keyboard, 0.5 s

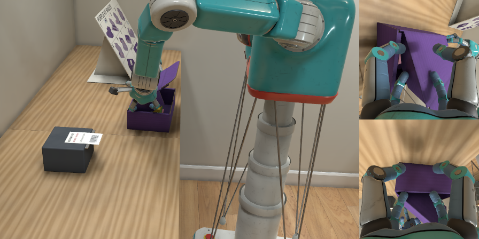R -75 573 1415, 5 85 -52, 76 -37 -54, 61, tips 0 -37 123, 38 0 123, 0 37 123, -39 0 123. L -88 528 1189, -9 65 76, -82 -48 31, 61, tips 0 38 123, 38 0 124, 0 -37 123, -38 0 124. Base. Camera 1433, 3 45 89, 100 -6 0

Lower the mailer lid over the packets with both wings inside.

R> x2 ring 1 0 -1 L> a8 f5 s2 i1 e3 l5 x1 middle 0 -1 1
